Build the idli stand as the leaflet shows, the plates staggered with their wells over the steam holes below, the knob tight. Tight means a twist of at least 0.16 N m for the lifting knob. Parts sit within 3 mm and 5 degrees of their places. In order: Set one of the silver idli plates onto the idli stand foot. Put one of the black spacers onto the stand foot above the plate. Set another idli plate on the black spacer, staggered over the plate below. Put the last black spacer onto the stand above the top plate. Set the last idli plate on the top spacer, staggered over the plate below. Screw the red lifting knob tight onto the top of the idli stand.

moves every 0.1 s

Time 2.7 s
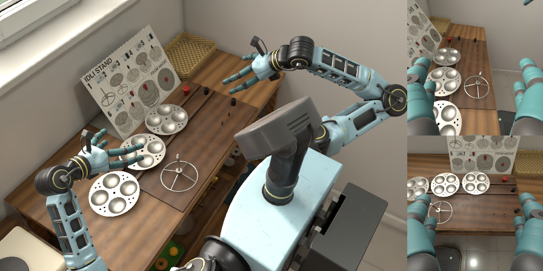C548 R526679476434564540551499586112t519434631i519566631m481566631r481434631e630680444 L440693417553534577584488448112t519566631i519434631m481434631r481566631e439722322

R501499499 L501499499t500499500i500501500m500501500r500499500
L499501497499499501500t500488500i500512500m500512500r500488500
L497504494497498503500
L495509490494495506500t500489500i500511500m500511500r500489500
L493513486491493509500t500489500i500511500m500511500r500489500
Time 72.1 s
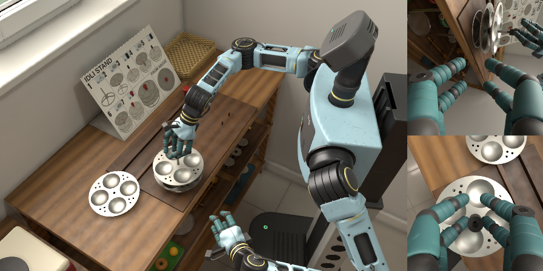C548 R472739447460588474445499583013t519485631i519514631m481516631r481485631e536695525 L509751388465541584484409538024t518520631i519480631m481480631r481520631e604729331

hold
hold
Rm500481492
R501503501
R501510501
R501518501m500481491r500520491
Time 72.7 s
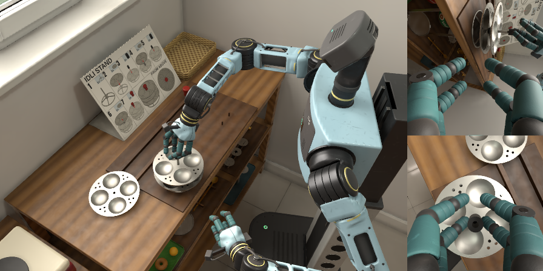C548 R472740447460588474445499583013t519485631i519514631m481515631r481485631e536696525 L509751388465541584484409538024t518520631i519480631m481480631r481520631e604729331

R501523501
R501525501
R501523501
R501517501
Rm500480492
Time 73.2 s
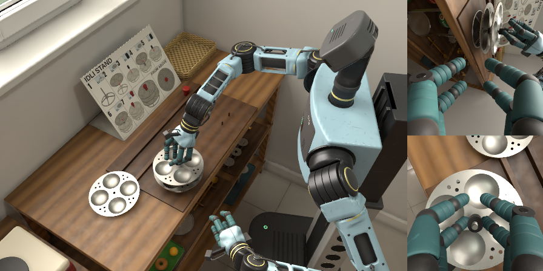C548 R472749447460588474445499583013t519485631i519514631m481515631r481485631e536700525 L509751388465541584484409538024t518520631i519480631m481480631r481520631e604729331

Rm500480491r500521490
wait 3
Rm500479491
hold
hold
Rt500489500i500512500m500491494r500510493 L493500505500499499500
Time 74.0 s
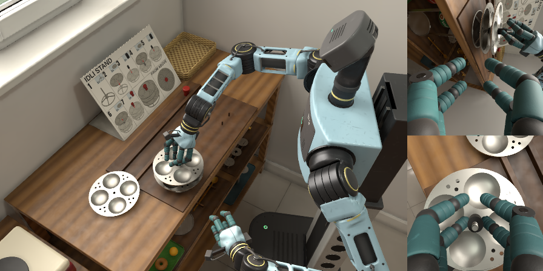C548 R472749447460588474445499583014t519485631i519514631m481515631r481485631e536700525 L509751388465541584484409538024t518520631i519480631m481480631r481520631e604729331

Rm500493494r500508493 L484502510500497498500
Rm500495495r500506494 L470503517499494495500
Rm500496496r500505496 L458505522499491494500
Rm500498497r500503497 L448506527498489492500
Rm500499499r500501499 L440507530497487491500
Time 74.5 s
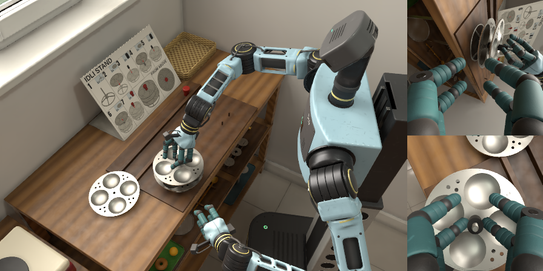C548 R472749447460588474445499583036t519474631i519526631m481517628r481483628e536700524 L495753395461544581475410536024t518520631i519480631m481480631r481520631e592731327

R502493501m500501500r500500499 L436507531496486491500e427508497
R502484501m500503501r500498501 L433507531495485491500e426511508
R502472501m500504501r500497501 L432506531495484491500e428515520
R502463501m500506502r500496502 L431506530494484491500e429516531
R501458500m500506503r500494503 L431506530493483491500e431515540
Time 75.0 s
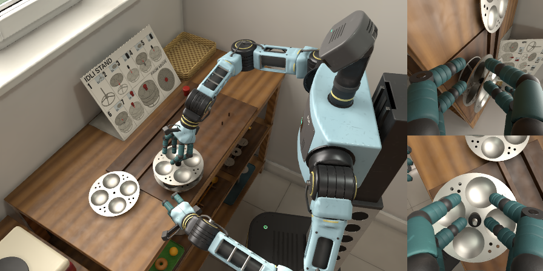C548 R472741447460588474445499583036t519474631i519526631m481521629r481480629e536697525 L469757407454554571457417535024t518520631i519480631m481480631r481520631e565735331

R502459501m500505503r500494503 L430506530492483491500e433512548
R504466505 L430506531491482491500
R507475512501500500500 L431505531491481491500
R513482525504501500500m500501500 L433505531490481491500
R519485537506502500500r500499500 L436504530489481492500
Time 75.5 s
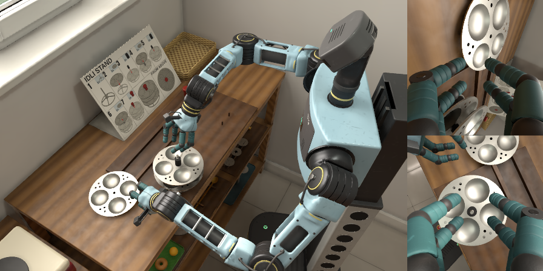C548 R474731451460588476445498584036t519474631i519526631m481526632r481475631e536692527 L443760417448567553439427532024t518520631i519480631m481480631r481520631e540738350

R526485550508504500500 L444503527489483493500
R530485559509504500500 L453501524489485495500
R533485564510505500500 L465500518491488496500
R535485566510505500500 L475500513493491498500
R535485566510505500500 L485500508496494499500
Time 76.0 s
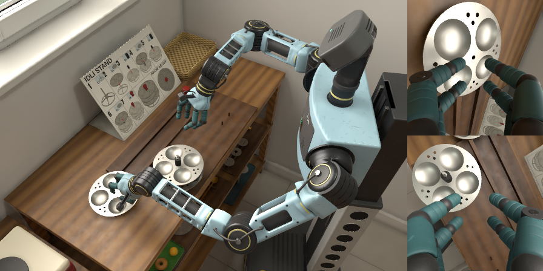C548 R484725471458590487449489585036t519474631i519526631m481526631r481474631e547688542 L427761424446575537430435529024t518520631i519480631m481480631r481520631e525730368

R535485565510505499500
R534485564511505499500
R533486561511505499500
R530489555510504499500
R526491547508504500500
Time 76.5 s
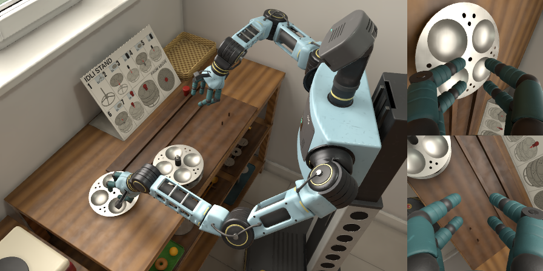C548 R497720496457590502455477586036t519474631i519526631m481526631r481474631e564685555 L425762426445576534429436528024t518520631i519480631m481480631r481520631e523729371

R520493536507503499500
R515495526
R509496515
R505498508502501500500
hold
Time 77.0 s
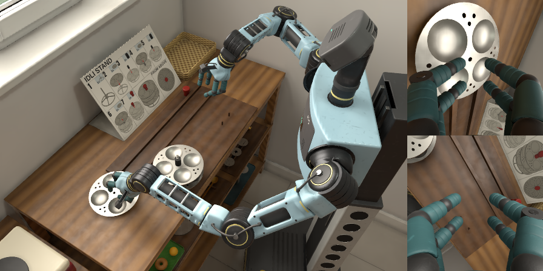C548 R502718505458590507457473586036t519474631i519526631m481526631r481474631e573684558 L425762426445576534429436528024t518520631i519480631m481480631r481520631e523729371

hold
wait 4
R501499497
hold
hold
hold
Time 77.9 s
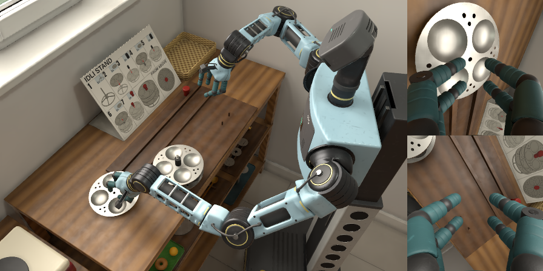C548 R502718505458590508457472586036t519474631i519526631m481526631r481474631e572684558 L425762426445576534429436528024t518520631i519480631m481480631r481520631e523729371

hold
L501506500
L500514501
L500519502
L500520501
L503516498499500500500
